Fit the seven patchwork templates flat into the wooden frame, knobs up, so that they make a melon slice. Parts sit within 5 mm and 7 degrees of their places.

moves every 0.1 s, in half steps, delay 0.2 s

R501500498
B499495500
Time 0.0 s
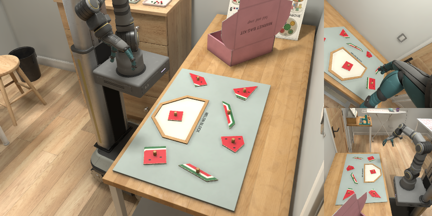C541 R454648485500600500586500449081t513490603i518589604m503590605e445605573

B495482500
B491467500
B488456500
B488454500
B490461500
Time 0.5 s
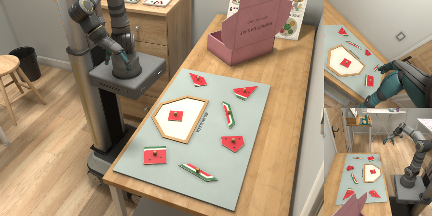C541 R448648479500600500586500449081t513490603i518589604m503590605e440605568

B494475500
hold
hold
hold
hold
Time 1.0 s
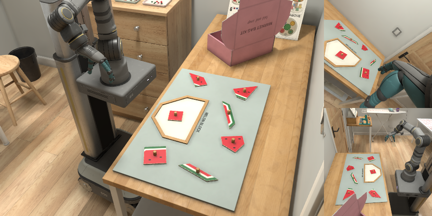C541 R437648468500600500586500449081t513490603i518589604m503590605e428605556

hold
hold
hold
R527514505500492500500t500505501i500495501m500495500
R556528508500484500500t500510501i500490501m500489500
R589546515500474500500t500511501i500488501m500488500
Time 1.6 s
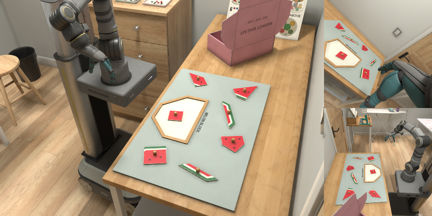C541 R438648469500600500586500449081t513490603i518589604m503589605e428605556

R607556519500468500500t500513500i500488500m500488500
R618562521500464500500t500511500i500489500m500488500
R620562522500464500500t500511500i500489500m500488500
R621562521500464500500t500513500i500489500m500488500
R620562522500464500500t500512500i500488500m500488500
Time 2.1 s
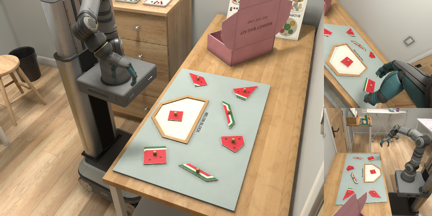C541 R458658473500600500595500469052t513507605i518571606m503571605e429605556

R620564522500464500500t500510500i500494500m500495500
R620562522500464500500t500503500i500494500m500495500
R620562522500464500500t500503500i500497500m500497500
R621562521501464498500t501507498i500493498m500496499
R620562522500464497500t500502500i500499500m500498500
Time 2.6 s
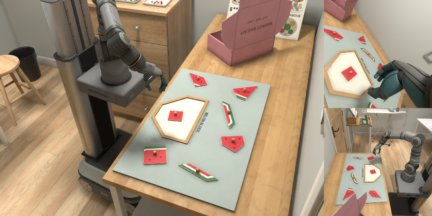C541 R484672478499600500600501496026t513520605i518558606m503559605e433605548

R620562522500464497500i500501500
R620562522498464499500
R620562522500464500500
R620562522500466500500
R620562522500466500500
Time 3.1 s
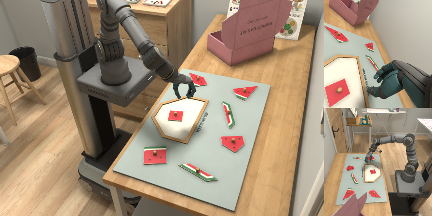C541 R510686483500600500597500523022t513522605i518556605m504556605e442610534

R620562522498464499500
R618562521500464497500
R618562521500464497500
R617560520500466497500
R600552518498470499500
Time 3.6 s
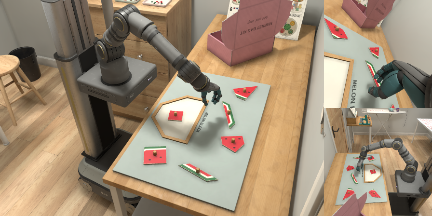C541 R537700488499600500587500549022t513522605i518557605m504556605e458622521

R575540513498478499500
R542522506
hold
R504502498500498500500
hold
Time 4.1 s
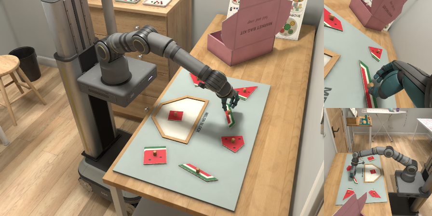C541 R554709492500600500577500563022t513522605i518557605m504556605e474642516

hold
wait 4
R498496499
hold
hold
hold
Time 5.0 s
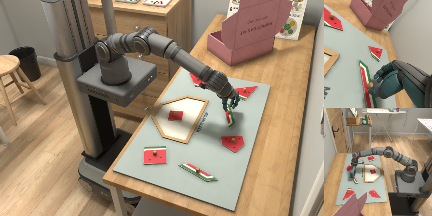C541 R555709491500600500577500564022t513522605i518557605m504556605e474643515

R499516502t500503500i500497500m500497500
R500530503t500506500i500495500m500495500
R499534502i500495500m500495500
R499524502t500505500i500495500m500494500
R497512500t500505500i500495500m500494500
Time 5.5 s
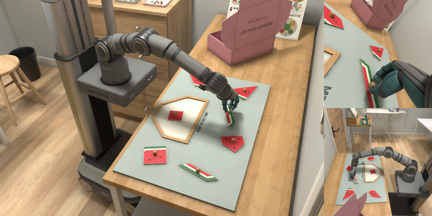C541 R555712492500600500577500564015t513525605i518553605m504553605e475643515

R500504500t500505500i500495500m500494500
Rt500500499i500494500m500499500
Rt500503499i500498499m500498499
Rt500508497i500497498m500497498
Rt500507498i500499499m500498499
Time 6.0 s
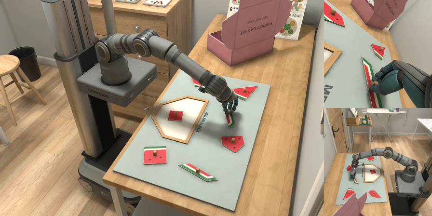C541 R554714492500600500577500564007t513528605i518548606m503548606e475645515

hold
R498492499498500499500
R498476499t500505499
R491468498500512497500
R475476495501530498500
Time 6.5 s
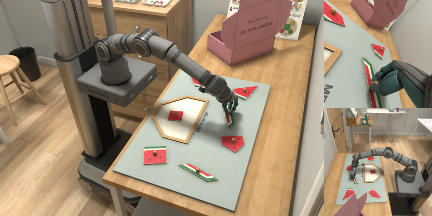C541 R554714492500600500577500564006t513530604i518548606m503548606e475644515

R455486491500552500500
R438490490500572500500
R427490488500584500500i499497499m500497499
R422490487500590500500t500506498i499496498m500496498
R422492487502590501500
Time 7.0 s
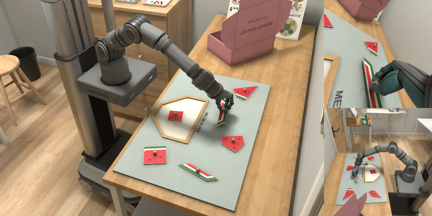C541 R545710490501600499596499529006t513530605i518548606m503548606e464627520

R422494487502590501500
R422496487502590501500
R422496487499590502500i500497499
R428496486499586502500
R435492487499578502500
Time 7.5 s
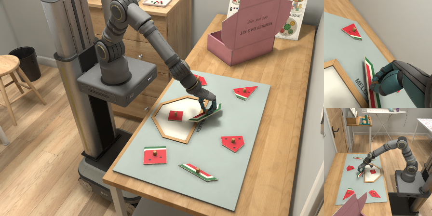C541 R530708487500600500595500468005t513530604i517548605m503548605e456615530

R439490488500572500500
R439490488500572500500e531500591
R438494487499574502500e542512596
R433498486499580504500
R430496483499584504500
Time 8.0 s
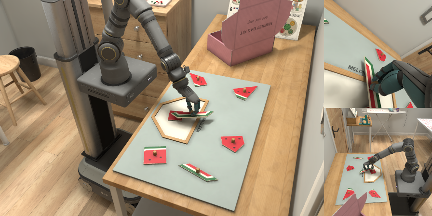C541 R515707485501600501561500421005t513530604i518548605m503548605e457611548

R428494484497588503500
R428492484496590502500
R426502485496592502500
R428512484499590502500
R433522486500580503500
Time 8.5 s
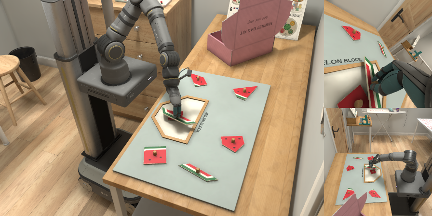C541 R499707481500600500500500400005t513530604i518548605m503548605e470619569

R447522489500566503500
R464516493500544503500t499504499i500498500m501497499
hold
R494504498
Rt499505499
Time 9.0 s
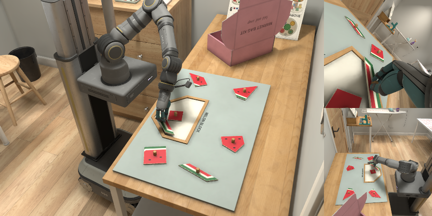C541 R487711479500600500451500413006t513530604i518548605m503548606e482634574

R501500498500500500500
hold
R501506498499498502500
R503516500497494503500
R502520501497494503500
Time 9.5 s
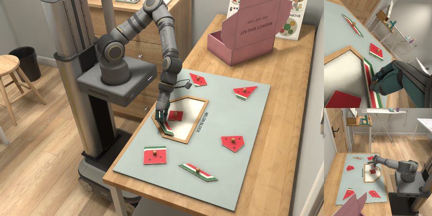C541 R487711479499600500450500413006t513529605i518548605m504548606e483635574

R498516499
R497510497t500502499i500499499m500499499
R495506496t500499500i500501500m500501500
hold
R498502499t500498500i500502500m500502500
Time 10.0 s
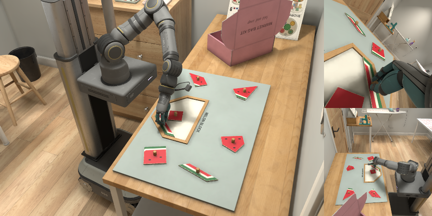C541 R487714479498600499452498412007t513529605i518548605m504549606e483636574

Rt500498500i500503500m500502500
Rt500496500i500504500m500504500
Rt500494500i500507500m500507500
hold
Rt500497500
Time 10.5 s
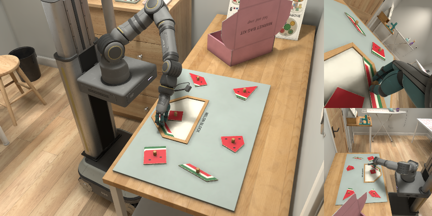C541 R487715479498600499452498412014t513525605i518552605m503552606e484636574

hold
R498484499
R500462500
R515454507500486500500
R540468521502468501500
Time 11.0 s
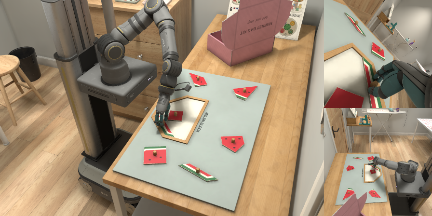C541 R487713479498600499453498412023t513522605i518557605m503557606e483636574

R570484535502444501500
R594492547502426501500
R607492556503414500500
R613494558503410500500
R613494558503408500500
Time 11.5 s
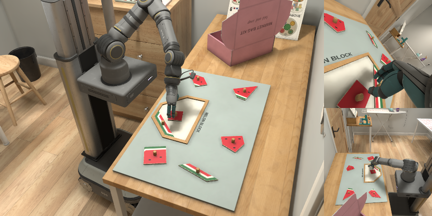C541 R502708487497600499492499400023t513522605i518557605m503557606e474627578

R613496558501408498500
R613496558501408498500
R613498558504408498500
R616498558504408498500
R614498557503408497500
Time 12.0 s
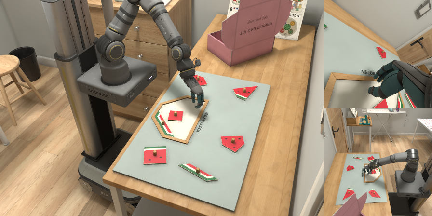C541 R526707500497600499558500418023t513522605i518557605m503557606e465616567

R616496558503410497500
R616498558503410497500
R615500559503408497500
R615502559504408498500
R616504558504408498500e554572420
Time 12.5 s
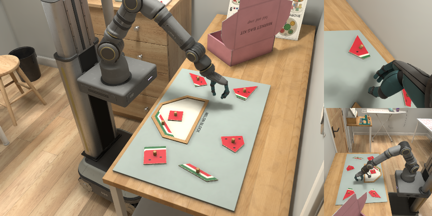C541 R549708512498600498594501467023t513522605i518557605m503557606e465615549

R616506558504408498500e570592436
R603508552504418498500e571600453
R580508541504432498500e564596470
R550506524504456498500
R525504511
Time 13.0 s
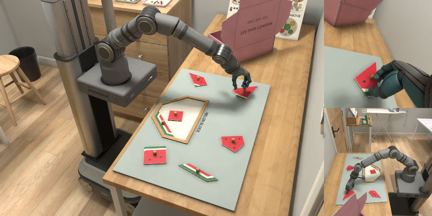C541 R573708525499600498594501533023t513522605i518557605m503557606e477631533

R507502504
hold
hold
R498502499t500503500i500499500m500498500
R498514499t500507500i500495500m500494500
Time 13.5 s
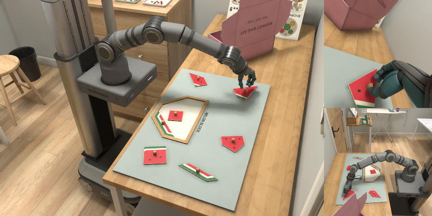C541 R578709528500600500589500546023t513522605i518557605m503557606e483640531

R497528497
R497532497t500507499i500495500m500494499
R498524499t500506499i500495500m500493499
R500514500t500505500i500495500
R500506500t500499500i500494500m500500499
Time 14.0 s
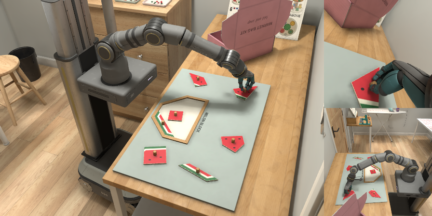C541 R578713528500600500589500546010t513529605i518552605m503551606e484641530

Rt500502499i499498499m500499499
Rt501507497i499497498
Rt501507498i499499499
R498496499t500505499
R498484499t500504499
R495472496
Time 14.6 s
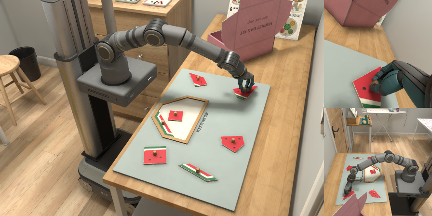C541 R578715528500600500589500546006t513530604i517549605m503549605e484642530

R477472481500496500500i500497499
R453480463502494501500
R427488444502492501500
R410488430500492500500
R400488424500490500500
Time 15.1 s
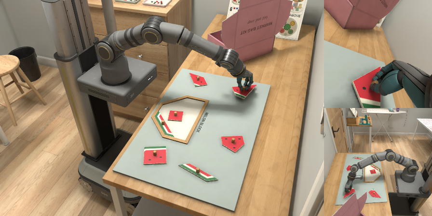C541 R574711525500600500588500548006t513530604i518549605m503549605e481638529

R397488421500490500500
R397490421502490501500t500505499i500497499
R397492421502490501500t500506498m500498499
R397496421502488501500
R398498422500488500500
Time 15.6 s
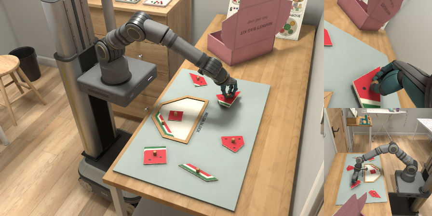C541 R554709509500600500585500553006t513530604i518549605m503549605e467629520

R398502422500488500500t500505498
R399504421500490500500
R398506420502490501500t500504499
R398508420500490503500t500503499i500498499
R397510421499490502500
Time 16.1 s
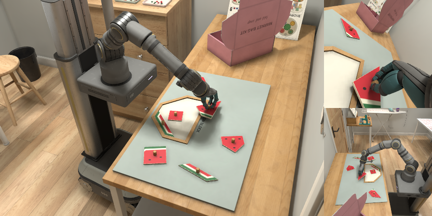C541 R531709492501600500580499560006t513531604i518549605m503549605e455626514

R401510425499490502500
R415510436500492500500m501498500
R435508450502494501500
R462504471500496500500
hold
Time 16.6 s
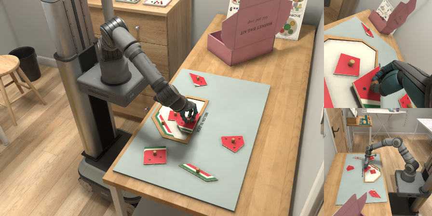C541 R510711475500600500575500566006t513530604i518549605m503549605e446628508

hold
hold
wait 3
R503500500
hold
hold
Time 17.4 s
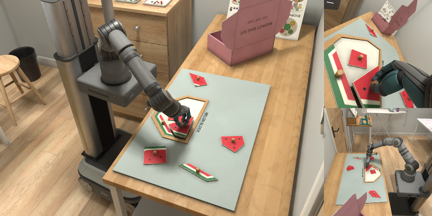C541 R505711471500600500574500567007t513530604i518549605m504549606e445629506

hold
R497502500496508489500
R494508500491516479500
R494512500491516479500
R497514500
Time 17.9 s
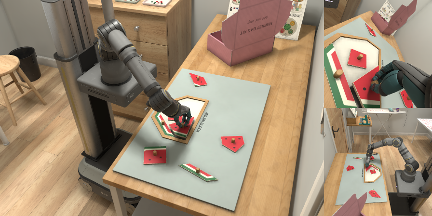C541 R505712471504600499575498566007t513530604i518549605m504549606e444629506

R501512496
R502510491t500503499i500499500m500498499
Rt500501500m500499500
R501504496t500499500i500501500m500501500
Rt500499500i500501500m500502500
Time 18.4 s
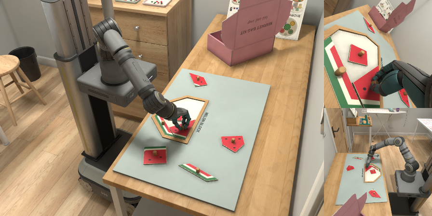C541 R505714470511599496579494562007t513530604i518549605m504549606e441628507

Rt500498500i500502500m500502500
Rt500497500i500503500m500503500
Rt500494500i500506500m500506500
hold
hold
R500476500
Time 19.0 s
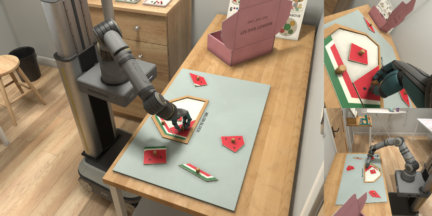C541 R505715470510599496579494562017t512525604i518554605m504555606e441629506

R499454504500502500500
R494452526503516503500i499500500m500500499
R488470555506534505500
R481488585509554508500
R476498600509564511500
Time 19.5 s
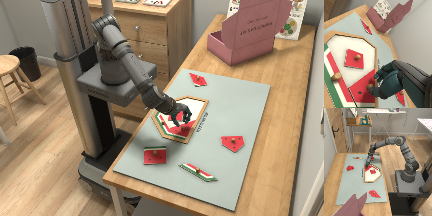C541 R504709472510599496582495558021t512523604i518556605m504557605e440625509

R476504594508560512500
R481508575507548511500
R488508545505528507500
hold
hold
